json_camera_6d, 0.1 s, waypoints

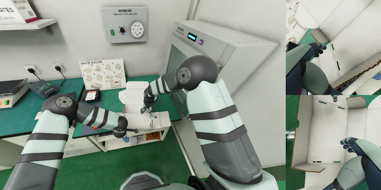R 42 145 650, 40 85 34, -61 -3 79, 81, tips 13 -31 90, 18 110 90, 4 110 91, -11 111 88. L -126 232 680, 0 68 73, 22 71 -67, 81, tips 13 31 89, 18 -110 90, 3 -111 90, -10 -111 88. Base. Camera 1492, 0 -70 -72
{"right": {"position": [0.042, 0.145, 0.650], "rotation": [-0.685, 0.521, -0.508, -0.611, -0.031, 0.791], "gripper": 0.081, "thumb": [0.013, -0.031, 0.090], "index": [0.018, 0.110, 0.090], "middle": [0.004, 0.110, 0.091], "ring": [-0.011, 0.111, 0.088]}, "left": {"position": [-0.126, 0.232, 0.680], "rotation": [0.976, -0.157, 0.154, 0.220, 0.712, -0.667], "gripper": 0.081, "thumb": [0.013, 0.031, 0.089], "index": [0.018, -0.110, 0.090], "middle": [0.003, -0.111, 0.090], "ring": [-0.010, -0.111, 0.088]}, "base": [0.000, 0.000, 0.000]}

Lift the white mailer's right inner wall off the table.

{"right": {"position": [0.043, 0.144, 0.649], "rotation": [-0.685, 0.522, -0.508, -0.610, -0.031, 0.792], "gripper": 0.081, "thumb": [0.014, -0.031, 0.089], "index": [0.018, 0.110, 0.090], "middle": [0.004, 0.110, 0.091], "ring": [-0.011, 0.111, 0.088]}, "left": {"position": [-0.141, 0.221, 0.677], "rotation": [0.983, -0.130, 0.132, 0.185, 0.646, -0.741], "gripper": 0.081, "thumb": [0.013, 0.031, 0.089], "index": [0.017, -0.111, 0.090], "middle": [0.003, -0.111, 0.090], "ring": [-0.010, -0.111, 0.087]}, "base": [0.000, 0.000, 0.000]}
